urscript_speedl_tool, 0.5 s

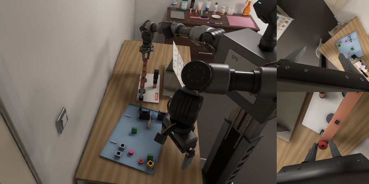R 108 998 1560, 0 100 0, -80 0 -60, 39. L 145 614 419, 0 100 0, -46 0 89, 110. Base. Camera 1952, 3 66 75, 100 -5 0

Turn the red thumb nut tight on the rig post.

speedl(in_tool([0.000, 0.000, 0.000, 0.00, 0.00, -2.09]), a=5) # right
rq_move(165) # right
speedl(in_tool([0.000, 0.000, 0.000, 0.00, 0.00, 0.00]), a=5) # left
rq_move(0) # left
set_base([0.000, 0.000, 0.000])
